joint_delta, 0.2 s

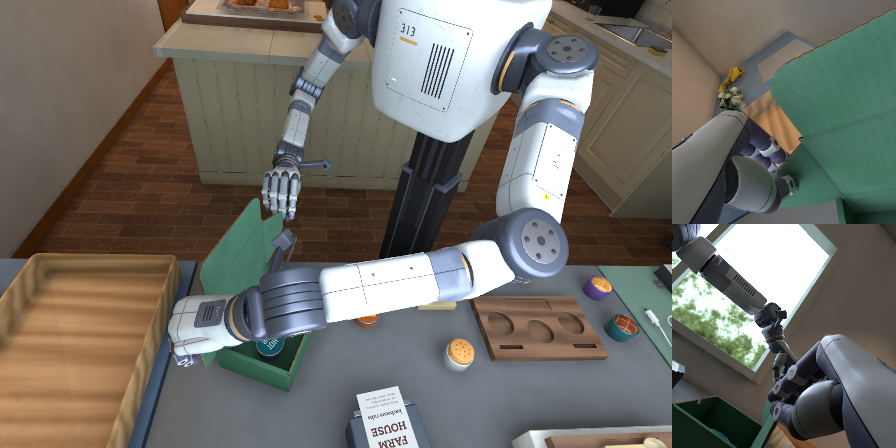R joints -13 39 -29 117 5 16 20, 425 -76 169, 63 62 -47, 33 33 88, 0, tips 14 39 123, 22 48 125, 4 48 124, -12 51 122, -28 53 109. L joints 63 21 -62 59 84 -48 -24, 710 48 184, 4 -24 -97, -66 72 -20, 0, tips 15 -39 124, 21 -51 125, 2 -49 126, -12 -49 122, -28 -49 109. Torso joints 837. Base. Camera 790 342 696, -56 -44 -70, -67 73 8

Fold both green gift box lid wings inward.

R492459500508489467477501t501504499i500502500m500502501r500500500l500500500 L489540466601360551733500t505464481i499520490m503513492r501504498l500500500 B500500500
